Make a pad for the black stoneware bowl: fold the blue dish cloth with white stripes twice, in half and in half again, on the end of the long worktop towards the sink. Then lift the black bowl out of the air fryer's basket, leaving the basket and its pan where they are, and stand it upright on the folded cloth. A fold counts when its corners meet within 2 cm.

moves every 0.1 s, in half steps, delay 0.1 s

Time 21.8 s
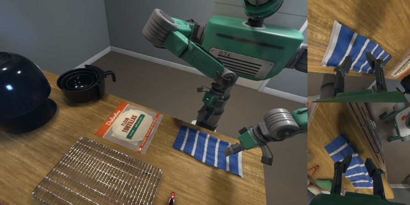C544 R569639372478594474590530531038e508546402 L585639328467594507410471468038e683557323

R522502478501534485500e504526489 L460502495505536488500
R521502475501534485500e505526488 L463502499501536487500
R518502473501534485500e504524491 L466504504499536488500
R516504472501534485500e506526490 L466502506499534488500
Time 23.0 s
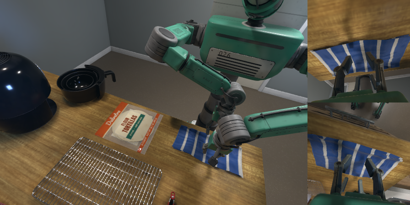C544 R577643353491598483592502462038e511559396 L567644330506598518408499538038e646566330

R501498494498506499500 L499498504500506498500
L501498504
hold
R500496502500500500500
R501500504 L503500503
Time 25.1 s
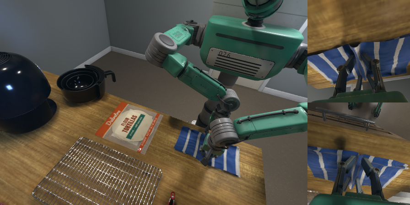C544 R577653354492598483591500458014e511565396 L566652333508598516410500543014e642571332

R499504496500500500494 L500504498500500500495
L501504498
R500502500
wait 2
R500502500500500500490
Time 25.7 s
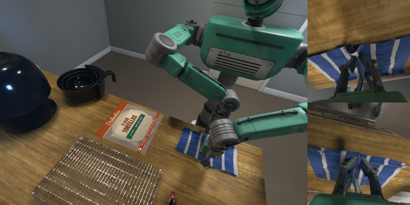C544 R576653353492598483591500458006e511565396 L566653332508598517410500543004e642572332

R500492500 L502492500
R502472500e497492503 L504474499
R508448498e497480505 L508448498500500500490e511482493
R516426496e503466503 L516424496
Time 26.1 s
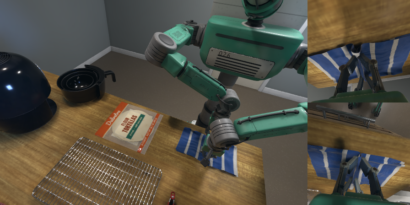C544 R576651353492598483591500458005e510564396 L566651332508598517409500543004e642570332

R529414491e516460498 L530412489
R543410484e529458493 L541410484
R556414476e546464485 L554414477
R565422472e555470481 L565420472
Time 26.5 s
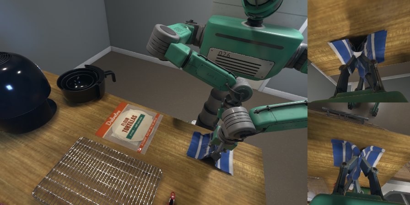C544 R581634351492598482591500458005e513555396 L571634329508598516410500543004e650561329

R575432468e565476479 L575430468
R580442467e573486477 L580442465
R579456467e575492478 L580456465
R573470468e573502479 L575470468
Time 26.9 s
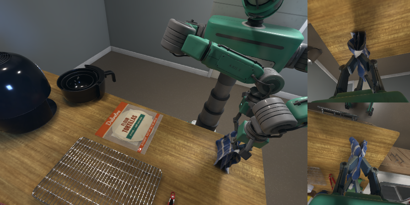C544 R596620344492598483591500458005e527549392 L586620323508598517410500543004e665552326

R561482473 L560482474
R545490481 L545490481
R526494490 L526494490
L510496498
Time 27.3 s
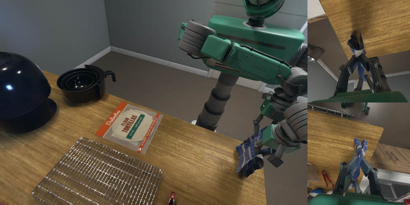C544 R610616338491598483591501458005e541549388 L600616316508598517410500543004e677550325

hold
L497496503
hold
hold
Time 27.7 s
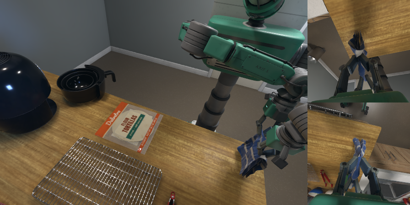C544 R611616337492598483591500458005e542549388 L601616316508598517410500543004e678550325

hold
hold
R499498504
hold
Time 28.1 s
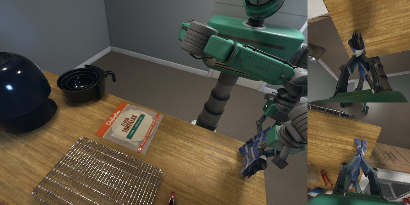C544 R611616337492598483591500458005e542549388 L601616315508598517410500543004e679550325

hold
hold
hold
hold
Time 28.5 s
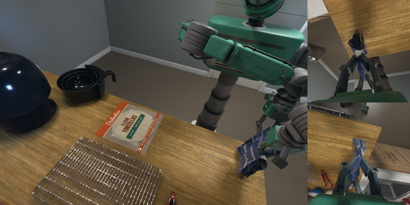C544 R611616337492598483591500458005e542549388 L601616315508598517410500543004e679550325

hold
hold
hold
hold
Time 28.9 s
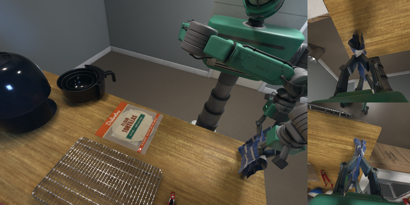C544 R611616337492598483591500458005e542549388 L601616315508598517410500543004e679550325

hold
hold
hold
hold
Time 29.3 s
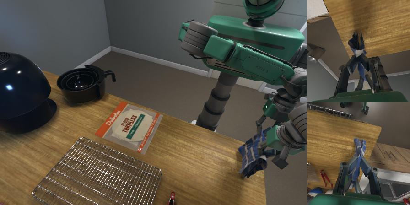C544 R611616337492598483591500458005e542549388 L601616315508598517410500543004e679550325

hold
hold
hold
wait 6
R484506510499500496500 L484506510499498496500
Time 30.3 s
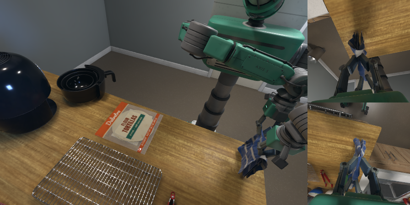C544 R611616337492598483591500458005e542549388 L601616315508598517410500543004e679550324

R467518518499502494500e456514504 L465518518499498494500
R447528527496502493500e434518509 L445528527496500493500
R434532534496500491500e422518516 L432532533494500493500
R427534540496500491500e415520522 L427534538494500491500
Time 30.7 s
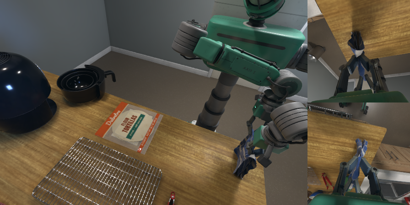C544 R603621340496598481590496457005e534550389 L593620319512598516409504542004e670551325

R425534540498500492500e412518529 L425534538496500491500
R427532538498500492500e419520531 L426532536496500493500
R429534537498500492500e420524535 L428534535495500495500
R429536537496500493500e417524542 L428534535495500495500
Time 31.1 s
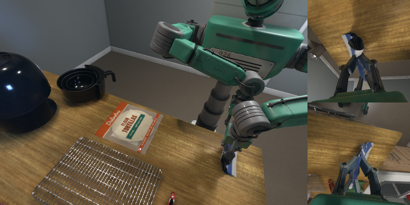C544 R587628348502598478590489457005e515553395 L577628326519597513410512542004e651555329

R427536540496500493500e424524545 L426534536494500493500
R427538540496500493500e422528551 L426538536494500493500
R429538537499500494500e428530552 L428538535495500495500
R435540536499500496500e438532550 L434540532497500497500
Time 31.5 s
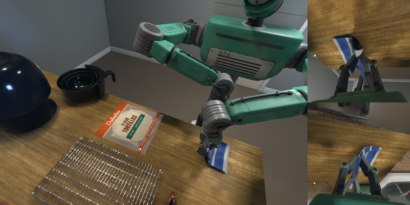C544 R572637355508597475589482458005e498558405 L561637334524597510411518541004e633562338

R442540532500500498500 L441538528498500499500
R453534528 L452534524
R464528521 L463528517
R475522516 L476522512
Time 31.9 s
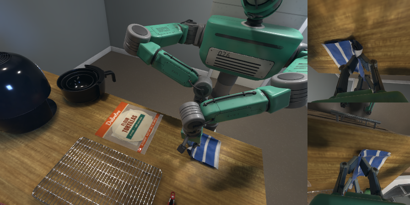C544 R559645361509596475589480458005e487563415 L549645340526596510411520541004e618572350

R484516512 L485516508
R496508507 L495506503
hold
hold
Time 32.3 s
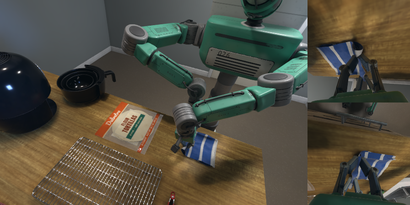C544 R555648363509596475589481458005e484565418 L545649342525596509411519541004e612577357

hold
L507494496
R506496501 L509494496 B500499500
R508496500 L511494495 B500498500
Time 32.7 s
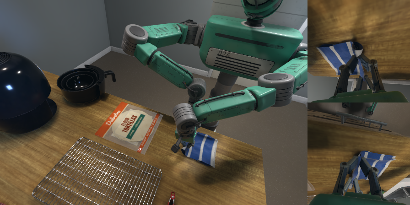C544 R556648363509596475589481458005e484565418 L545649341525596509411519541004e612577357

R510496498 L511496495 B500497500
R512496497 L513496495 B500496500
R514496497 L515496494 B500494500
R516496496 L517496492 B500493500
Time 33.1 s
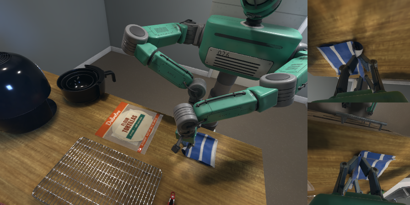C544 R556648363509596475589481458005e484565417 L545648341525596509411519541004e613576356

R516496496 L517496492 B500493500
R518496496 L520494491 B500492500
R523496493e513510485 L522494491 B500491500
R525496492 L524494488 B500490500
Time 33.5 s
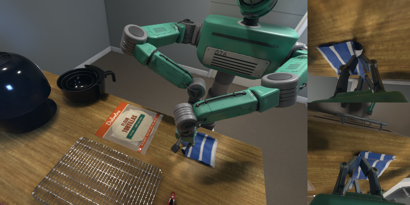C544 R555648363509596475589481458005e483565417 L545648341525596509411519541004e612575354

R525498492 L524496488 B500489500
R526496490 L528496487 B500488500
R529496491 L528496487 B500488500
R528496489 L530494487 B500487500
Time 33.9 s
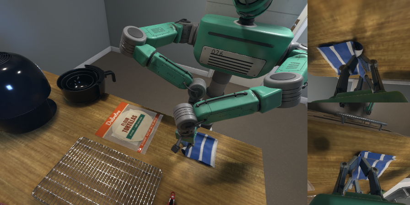C544 R556649363509596475589481458005e482566415 L545649341525596509411519541004e612573352

R530496489 L532494486 B500486500
R532496488 L531494484e523508476 B500485500
R532496488 L532496486e524504478 B500485500
R534496488 L533496484e526498479 B500485500
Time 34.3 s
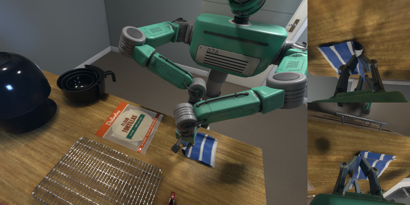C544 R556648363509596475589481458005e481566414 L545648341525596509411519541004e612571349

R534496488 L533494484 B500484500
R536496487 L535496483 B500483500
R536494487 L537494483 B500483500
R536496487e524512480 L535494483 B500483500
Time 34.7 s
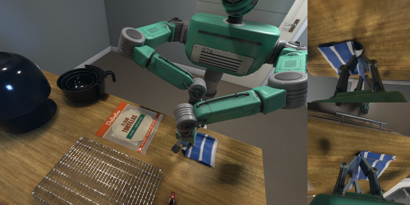C544 R556648363509596475589481458005e480566412 L545649341525596509411519541004e612569348

R538496485 L535494483 B500483500
R538496485 L535496483 B500482500
R536496487 L537496483e526504481 B500482500
R538496487 L538494485 B500482501
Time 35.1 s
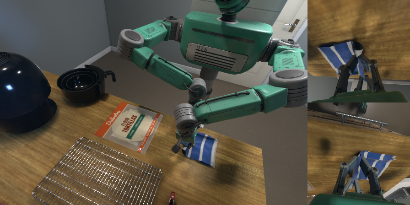C544 R556648363509596475589481458005e479568411 L545649341525596509411519541004e611567347

R538496487 L536494485 B500483500
R538496487 L535496483 B500483500
R536496487 L535496483 B500483500
R536496487e527510485 L535494483 B500482500
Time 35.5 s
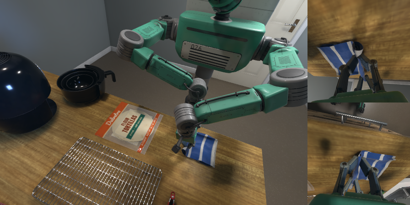C544 R556649363509596475589481458005e479568410 L546649341525596509411519541004e611566347

R536494487e529514485 L534494486 B500483500
R534496488 L534496486 B500483500
R532496488 L532494486 B500484500
R535496490 L532494486 B500484500
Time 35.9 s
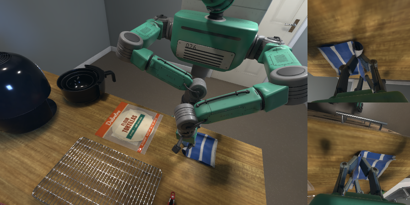C544 R556649363509596475589481458005e478570411 L546649341525596509411519541004e610564348

R533494490 L530494487 B500485500
R531494491 L528496489 B500485500
R529496491 L526494490e520506491 B500486500
R529496491 L526494490 B500487500
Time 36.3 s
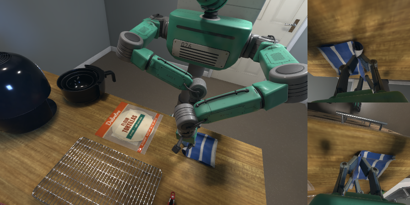C544 R556648363508596475589481458005e478570411 L546649341525596509411519541004e610563349

R527496494e519514493 L524496490 B500488500
R525494494 L524496490 B500488500
R523496494 L520494491 B500489500
R521494495 L519494493 B500490500
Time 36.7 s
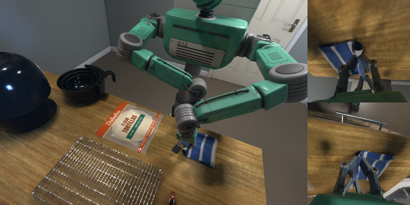C544 R556649363509596475589481458005e478571412 L546649341525596509411519541004e610563349

R519496495 L517494494 B500491500
R520496497 L517494494 B500492500
R518496498 L515494494 B500493500
R514496499 L514496497 B500493500
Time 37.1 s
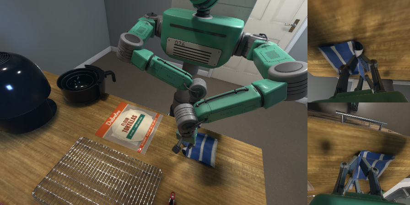C544 R556649363509596475589481458005e479572412 L546649341525596509411519541004e609563350

R512496499 L510496498 B500494500
R511494502 L506494499 B500496500
R509494502 L506494501 B500497500
L506494501
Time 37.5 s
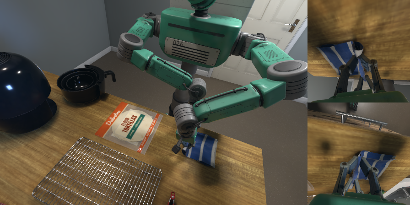C544 R556648363509596475589481458005e478572413 L545649341525596509411519541004e609562351

hold
R503496503
hold
hold
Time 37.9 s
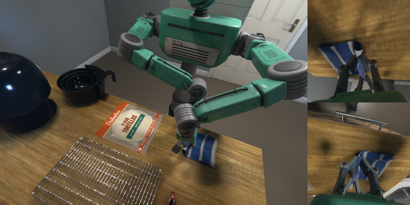C544 R556649363509596475589481458005e479572413 L546649341525596509411519541004e609562351

L500494502
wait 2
R500488502495498489500 L501488504494500491500
R502482500489498480500 L503482503489500480500
R499480502487498472500 L499478504487500472500
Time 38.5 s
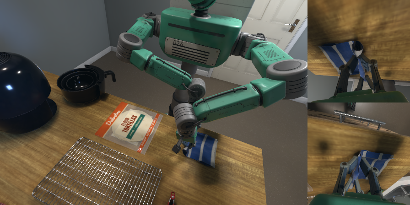C544 R556647362515595472587474459005e475572414 L546647341531595506412526540004e605560352

R495482505484500469500 L496482507486500468500
R493486506484500467500 L494486508484500467500
R493490506484500467500e437542527 L492488508484500467500
R491492506484500467500e438552531 L491492506484500467500
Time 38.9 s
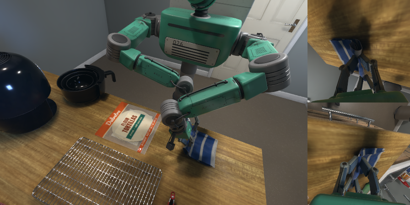C544 R555645363534587463580453463005e465574417 L545645341550587498420547537004e595559356

R489496507486500466500e440554535 L490496509484500467500
R490498509486500466500e443556538 L490498509484500467500
R488500509484500467500e447564543 L490500509484502469500e422532545
R488502509484500469500 L488502509484502469500e425538549
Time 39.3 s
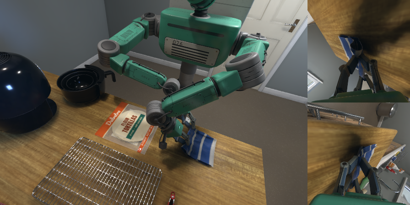C544 R553645364553572455566432469005e452585424 L543645342569572489433568530004e580563363

R486504510484500469500 L486502510484500469500e431552549
R486508510488500474500 L486508510488500474500e441560545
R486512510491500480500 L486510510492500481500
R488512509493500489500 L488510509493500489500
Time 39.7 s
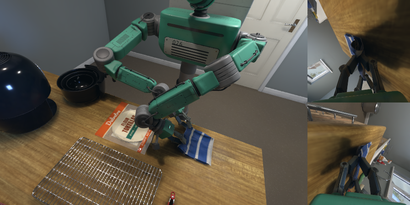C544 R550646365566555449550417476005e443599434 L540647344582555483449583523004e567571372

R488512509 L490510509497502497500
R495506505
L502502501
hold
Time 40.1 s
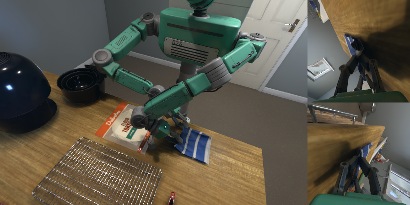C544 R547649367567552447548415478005e440604438 L537649345583552482452585522004e563577376

L504498501
hold
hold
hold
R504498501 L504496501
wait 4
R510480500 L512480499501500498500
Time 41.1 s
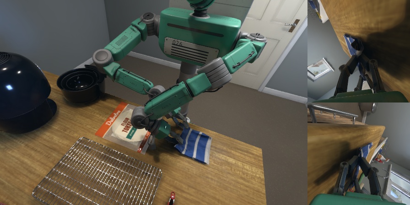C544 R547649366567552447548415477005e441604438 L537649345583552482452585522004e563577376

R521462495 L523462494
R540442486 L539442485
R555430479 L554430477500498500500
R569426471e549452447 L569426469e545418473
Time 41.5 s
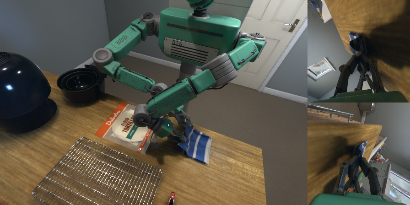C544 R551642365568552448548415477005e443601435 L541642343584552482453585523004e566569373

R580432467 L580430465e542408486
R588440463498498500500 L588438463e545414489
R590446462 L591446460e544424494
R593452459 L595452457e550434492
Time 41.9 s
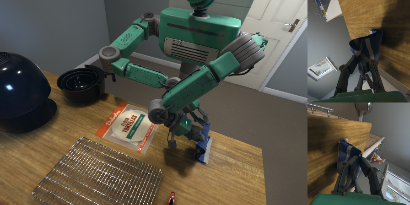C544 R567628358568552448548415478005e456592424 L557628336584552482452585522004e577549369

R595460459 L597458457e560448486
R597466459 L599466456
R597472459 L597474457
R590480462 L587478461
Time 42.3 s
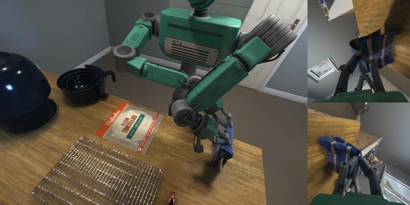C544 R587620348568552448549415478005e475586415 L577620327584552483452585523004e589536366

R577486468 L576484466e552488484
R556492476 L558490474e541496484
R539494485 L541492482
R519496493 L519494493
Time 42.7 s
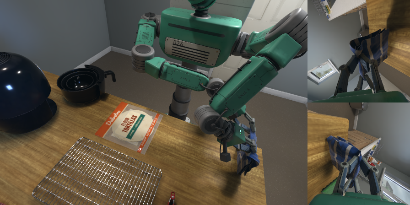C544 R604618341567552448549416478005e494582411 L594618319584552483452585523004e601532363

hold
hold
hold
hold
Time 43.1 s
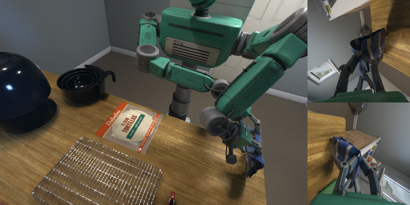C544 R607617339568552448548415478005e497582411 L597617318584552483452585523004e603531363

hold
R499498504 L499496502
R497498505 L497496503
hold
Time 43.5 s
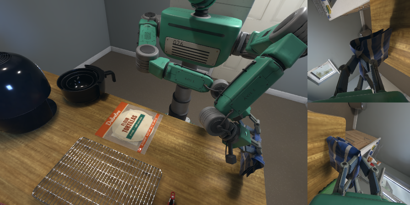C544 R607617339568552448548415478005e497582411 L597617318584552483452585523004e603531363

hold
hold
hold
hold
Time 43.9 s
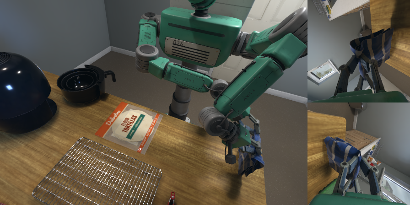C544 R606618339568552448548415478005e497582411 L596617318584552483452585523004e602531363

hold
hold
hold
hold
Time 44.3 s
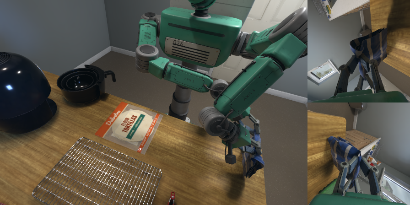C544 R606618339568552448548415478005e497582411 L596617318584552483452585523004e602531363

hold
hold
hold
hold
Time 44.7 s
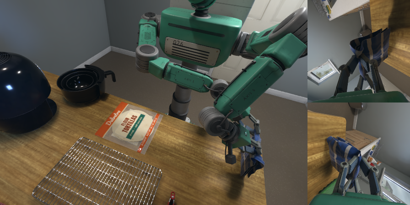C544 R606618339568552448548415478005e497582411 L596617318584552483452585523004e602531363

hold
hold
hold
hold
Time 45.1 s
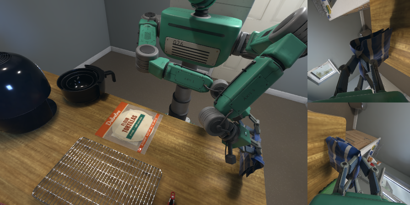C544 R606618339568552448548415478005e497582411 L596617318584552483452585523004e602531363

hold
hold
hold
hold
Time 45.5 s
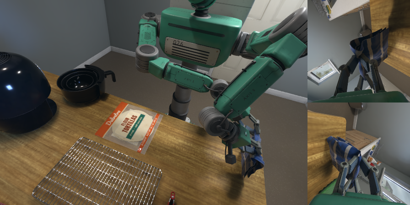C544 R606618339568552448548415478005e497582411 L596617318584552483452585523004e602531363

hold
hold
hold
hold
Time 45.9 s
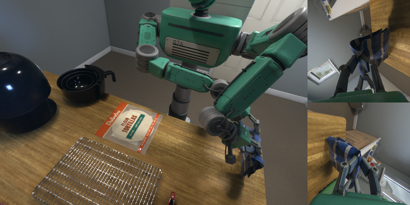C544 R606618339568552448548415478005e497582411 L596617318584552483452585523004e602531363

hold
hold
hold
hold
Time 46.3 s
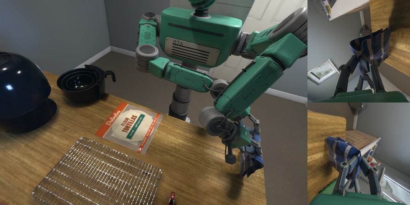C544 R606618339568552448548415478005e497582411 L596617318584552483452585523004e602531363

hold
hold
hold
hold
